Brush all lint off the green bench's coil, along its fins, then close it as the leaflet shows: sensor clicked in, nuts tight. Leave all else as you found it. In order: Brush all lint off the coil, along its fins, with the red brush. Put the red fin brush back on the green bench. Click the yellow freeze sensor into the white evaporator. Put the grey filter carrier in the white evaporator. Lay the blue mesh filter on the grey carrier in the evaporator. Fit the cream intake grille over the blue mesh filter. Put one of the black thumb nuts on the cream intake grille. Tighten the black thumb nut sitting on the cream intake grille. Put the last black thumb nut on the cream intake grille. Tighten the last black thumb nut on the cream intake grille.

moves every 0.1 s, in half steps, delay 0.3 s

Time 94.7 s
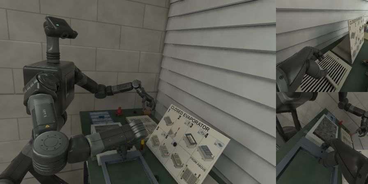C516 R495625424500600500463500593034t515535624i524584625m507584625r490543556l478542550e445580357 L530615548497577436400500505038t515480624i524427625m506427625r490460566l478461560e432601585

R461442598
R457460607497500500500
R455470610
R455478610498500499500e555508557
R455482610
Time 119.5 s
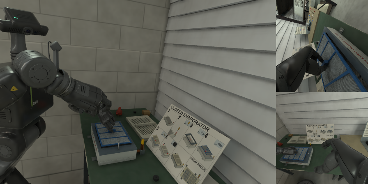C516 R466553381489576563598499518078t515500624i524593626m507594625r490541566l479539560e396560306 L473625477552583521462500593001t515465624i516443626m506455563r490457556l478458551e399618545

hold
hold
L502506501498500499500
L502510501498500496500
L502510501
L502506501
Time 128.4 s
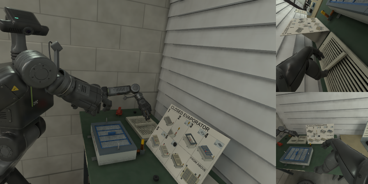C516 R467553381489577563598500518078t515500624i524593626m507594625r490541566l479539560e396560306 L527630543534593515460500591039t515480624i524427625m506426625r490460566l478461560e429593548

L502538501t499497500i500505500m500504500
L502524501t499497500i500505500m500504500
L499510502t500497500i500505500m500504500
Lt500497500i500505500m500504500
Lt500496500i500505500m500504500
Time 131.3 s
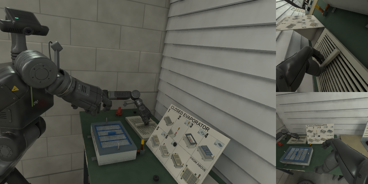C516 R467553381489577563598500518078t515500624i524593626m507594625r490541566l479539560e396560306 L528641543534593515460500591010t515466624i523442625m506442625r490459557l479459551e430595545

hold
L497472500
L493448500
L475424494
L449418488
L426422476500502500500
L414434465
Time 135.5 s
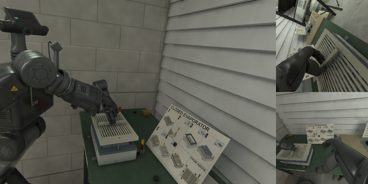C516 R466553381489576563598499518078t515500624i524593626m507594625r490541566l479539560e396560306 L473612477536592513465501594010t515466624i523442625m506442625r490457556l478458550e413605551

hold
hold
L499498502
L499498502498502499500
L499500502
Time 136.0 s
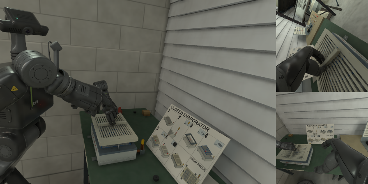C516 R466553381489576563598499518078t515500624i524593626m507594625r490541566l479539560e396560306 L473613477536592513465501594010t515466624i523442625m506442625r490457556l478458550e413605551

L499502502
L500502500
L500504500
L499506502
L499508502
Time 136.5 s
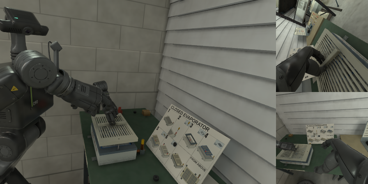C516 R466553381489576563598499518078t515500624i524593626m507594625r490541566l479539560e396560306 L473614477536592512465502594010t515466624i523442625m506442625r490457556l478458550e412606551

hold
hold
L499498502
hold
hold
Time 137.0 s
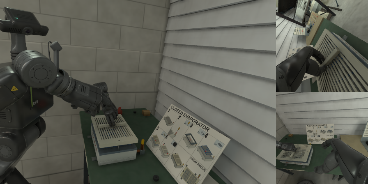C516 R466553381489576563598499518078t515500624i524593626m507594625r490541566l479539560e396560306 L473615477536592512466502594010t515466624i523442625m506442625r490457556l478458550e411606551

L499512502t500488496i499506498m500508496
L499526502
L499532502
L499526502
L499520502
L499514502
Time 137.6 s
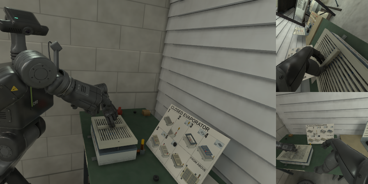C516 R466553381489576563598499518078t515500624i524593626m507594625r490541566l479539560e396560306 L473619477536592512466502594009t515466624i523442624m506442625r490457556l478458550e408608551

L499508502
hold
hold
Lt500490497i499504498m500506497
Lt500497499i500501499m500502499
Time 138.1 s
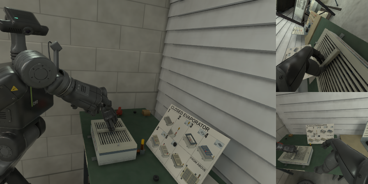C516 R466553381489576563598499518078t515500624i524593626m507594625r490541566l479539560e396560306 L473624477537592512465502594009t515467624i523442624m506442625r490457556l478458550e406608551

Lt500501500i500499500m500499500
Lt500501500i500499500m500499500
Lt500502500i500498500m500498500
Lt500502500i500497500m500498500
Lt500506500i500494501m500493500r500501501l500501501
Lt500511500i500488501m500487500r500501502l501503503
Lt500515500i500484501m500483500r500502506l500501504
Lt500516500i500484500m500483500r500501504l500501503
Lt500510500i500489500r500503504l500500506
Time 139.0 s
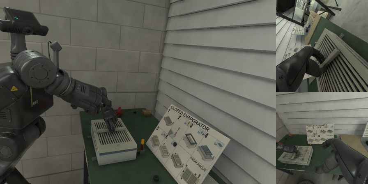C516 R466553381489576563598499518078t515500624i524593626m507594625r490541566l479539560e396560306 L473624477536592512466502594021t515472624i523436625m507436625r490457556l478459551e406608551

Lr500501505
hold
Lr500499503
Ll501500501
Lr500500501
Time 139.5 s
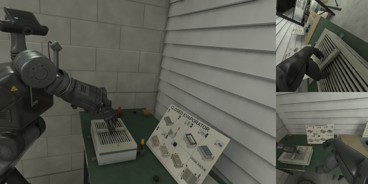C516 R466553381489576563598499518078t515500624i524593626m507594625r490541566l479539560e396560306 L473624477536592512466502594056t515489624i523418625m507417625r490460564l478461558e406608551

L500496503
L500476503499496502500
L501454508499492502500
L509442531499482504500
L517444562498472506500e510476517
L524462586498466506500
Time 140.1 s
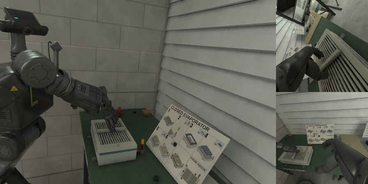C516 R466553381489576563598499518078t515500624i524593626m507594625r490541566l479539560e396560306 L473621478536593512464502593057t515489624i523417625m507417625r490460566l479461560e407608551

L526484598496464505500
L527498599495462506500
L525504595495462506500
L526508590495462506500
L525512589496462505500
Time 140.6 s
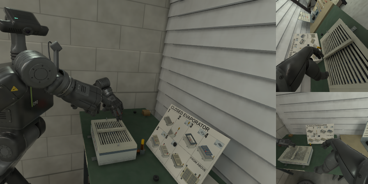C516 R466553381489576563598499518078t515500624i524593626m507594625r490541566l479539560e396560306 L479612498526595518438502579057t515489624i523417625m507417625r490460566l479461560e405601559

L524512586495462504500
L524512586495462504500
L524514584495464504500e484500506
L524516584495464504500
L524516584495464504500
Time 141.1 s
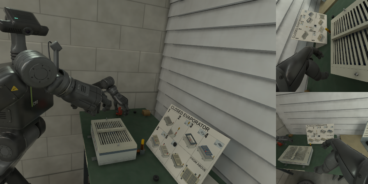C516 R466553381489576563598499518078t515500624i524593626m507594625r490541566l479539560e396560306 L484614519516597521417502556057t515489624i523417625m507417625r490460566l479461560e399598563

L524514584493462503500
L522514582493462503500
L522514582494462501500
L524516584494462501500
L522516582494464501500
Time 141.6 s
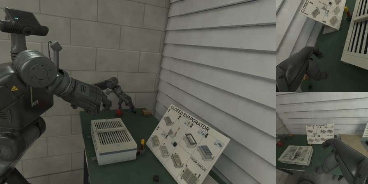C516 R466553381489577563598499518078t515500624i524593626m507594625r490541566l479539560e396560306 L490619542505598518403501524057t515489624i523417625m507417625r490460566l479461560e396598565

L524516584493464500500
L522516585493462500500
L522518585493462500500
L521518587494462498500
L523518588494462498500
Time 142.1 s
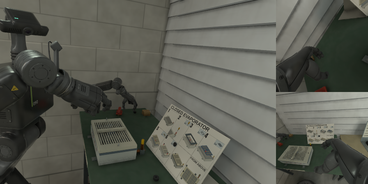C516 R466553381489577563598499518078t515500624i524593626m507594625r490541566l479539560e396560306 L495623563499599512400500491057t515489624i523417625m507417625r490460566l479461560e398598564

L523516591495464496500
L524518594495464496500
L524520596495462496500
L525520595495464496500
L524518594495466496500
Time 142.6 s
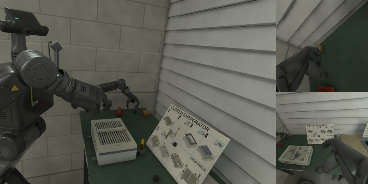C516 R466553381489577563598499518078t515500624i524593626m507594625r490541566l479539560e396560306 L501628586498600505409500459057t515489624i523417625m507417625r490460566l479461560e405597561

L520516578498472496500
L515510558498480496500
L509504529500490497500
hold
hold
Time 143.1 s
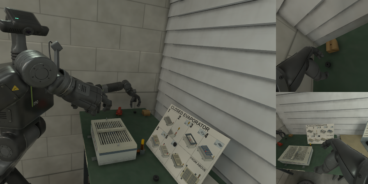C516 R467553381489577563598500518078t515500624i524593626m507594625r490541566l479539560e396560306 L507633607500600500423499436057t515489624i523417625m507417625r490460566l479461560e417592558

L498498499
hold
L498506499t500495500i500505500m500505500
L498522499
L498538499t500495500i500505500m500505500
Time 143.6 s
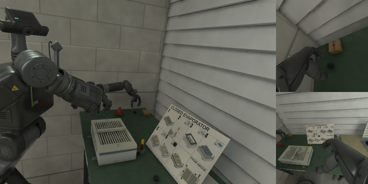C516 R466553381489577563598499518078t515500624i524593626m507594625r490541566l479539560e396560306 L507634608500600500424500435057t515489624i523417625m507417625r490460566l479461560e419591558

L500546500t500496500i500505500m500505500
L501546498t500496500i500505500m500505500
L500540497t500496500i500505500m500505500
L498526499t500496500i500505500m500505500
L498512499t500497500i500505500m500505500
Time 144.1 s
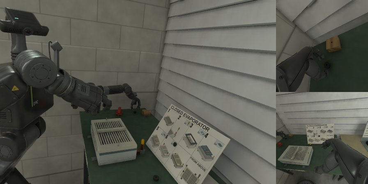C516 R467553381489577563598500518078t515500624i524593626m507594625r490541566l479539560e396560306 L507643608500600500424500435042t515482624i523425625m507425625r490460566l479461560e419593556

Lt500496500i500505500m500505500
Lt500496500i500505500m500505500
Lt500496500i500505500m500505500
Lt500496500i500505500m500505500
Lt500496500i500505500m500505500
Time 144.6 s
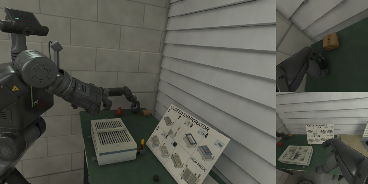C516 R467553381489577563598500518078t515500624i524593626m507594625r490541566l479539560e396560306 L507647608500600500424500435029t515477624i523433625m507432625r490460566l479461560e420594555

Lt500501500i500501500m500505500
Lm500505500
Lt500496499i500503499m500501499
Lt501489498i500506499m500502499r500500499l500500499
Lt501486497i499507498m500502498r500500497l500500497
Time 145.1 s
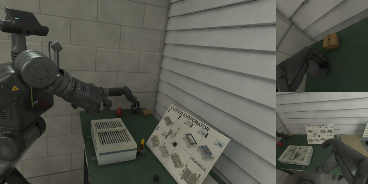C516 R466553381489577563598500518078t515500624i524593626m507594625r490541566l479539560e396560306 L507647608500600500424500435024t515477625i524436626m507439626r490460566l479461560e420594555

L498496499m499504498
Lm499505498r500500497
L498498499i499507498r500500497l501499498
Ll501499498
Lr500500497l501499498
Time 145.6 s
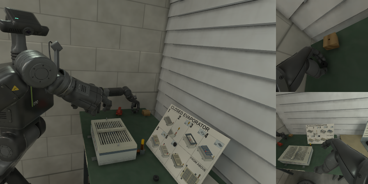C516 R467553381489577563598500518078t515500624i524593626m507594625r490541566l479539560e396560306 L507647608500600500424500435021t515474624i524437626m506439625r490460563l479461557e420594555

L500494497t501488497r500500497l500500498
L497474493500504500500t501487497i499508498l500500498
L492452487502508501500r500499497l500500498
L480436463500518500500m500505498l500500498
L467432437500528500500l500499498
L455438416500536500500t502486497m500506498r499499499
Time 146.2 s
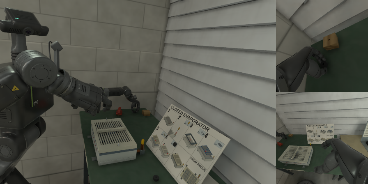C516 R467553381489577563598500518078t515500624i524593626m507594625r490541566l479539560e396560306 L507644607500600500423500436020t515474624i524438626m506439625r491460559l479460553e418595556

L452444406499538502500t502485496i498509497l500499499
L451452403499538502500r499498499
L451454403497540500500
L453460404497540500500
L453460407497540500500
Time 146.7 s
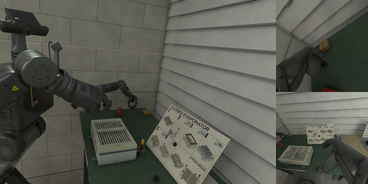C516 R466553381489577563598499518078t515500624i524593626m507594625r490541566l479539560e396560306 L498629590500600501409501458020t515474624i524438626m506439625r490459556l478458551e400598563

L454462410499540502500
L454464410499540502500
L455466408499540502500
L457466410497540500500
L455466408499540502500
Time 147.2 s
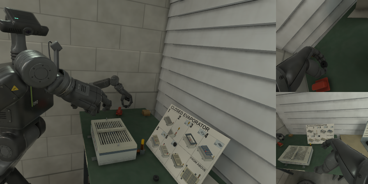C516 R466553381489577563598499518078t515500624i524593626m507594625r490541566l479539560e396560306 L486619566500600501400500492020t515474624i524438626m506439625r490457556l478458551e388597567

L453466407499540502500
L453468404499540502500
L453468402497540500500
L452470399497538500500
L451478401499536502500
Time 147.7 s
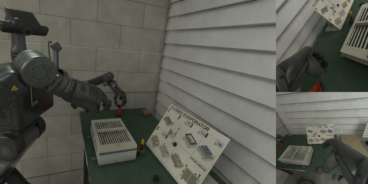C516 R466553381489577563598499518078t515500624i524593626m507594625r490541566l479539560e396560306 L474611542500600501404500527020t515474624i524438626m506439625r490457556l478458551e384595569

L453496404499534502500
L459514416499532502500
L476530448497520500500
L491536479497510500500
L500528497
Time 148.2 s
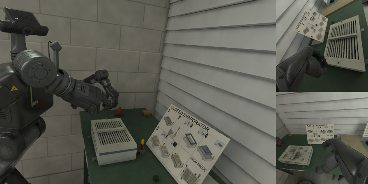C516 R466553381489577563598499518078t515500624i524593626m507594625r490541566l479539560e396560306 L462607517500600501417499556020t515474624i524438626m506439625r490457556l478458551e386595568

L500516503
L502506501
hold
hold
hold
